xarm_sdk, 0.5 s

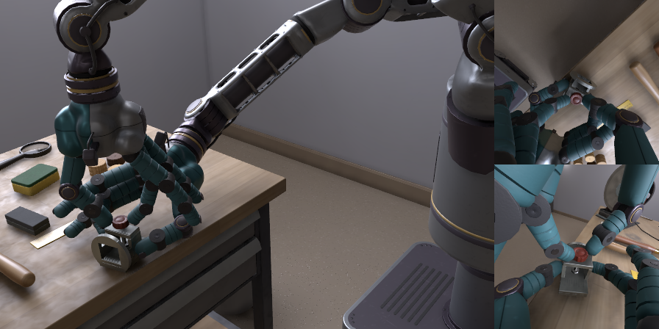R 446 828 838, -25 90 -34, 92 33 19, 56, tips 0 -45 223, 37 124 232, 0 39 224, -37 124 232. L 444 829 899, 0 0 -100, 68 73 0, 26, tips 0 27 231, 37 -139 224, 0 -27 234, -37 -143 224. Camera -296 1253 1423, 61 -64 -47, -74 -67 -5
right.set_servo_cartesian([445.6, 828.3, 838.5, 150.9, -66.9, 136.9])
right.set_gripper_position(234)
right.move_thumb(0.0, -44.6, 223.3)
right.move_index(36.8, 124.1, 232.3)
right.move_middle(0.0, 39.3, 223.6)
right.move_ring(-36.8, 124.1, 232.3)
left.set_servo_cartesian([444.1, 829.2, 899.4, -179.9, 0.2, 137.2])
left.set_gripper_position(109)
left.move_thumb(0.0, 27.3, 231.3)
left.move_index(36.8, -139.0, 224.3)
left.move_middle(0.0, -26.9, 233.7)
left.move_ring(-36.8, -142.8, 223.8)

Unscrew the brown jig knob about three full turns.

right.set_servo_cartesian([445.5, 829.0, 838.1, 150.2, -66.7, 137.4])
right.set_gripper_position(171)
right.move_thumb(0.0, -36.0, 221.0)
right.move_index(36.9, 125.1, 232.3)
right.move_middle(0.0, 24.0, 218.6)
right.move_ring(-36.9, 125.1, 232.3)
left.set_servo_cartesian([445.4, 828.4, 899.7, -179.7, -0.3, 128.6])
left.set_gripper_position(126)
left.move_thumb(0.0, 28.2, 231.2)
left.move_index(36.9, -146.1, 219.6)
left.move_middle(0.0, -29.4, 234.0)
left.move_ring(-36.9, -145.5, 222.3)
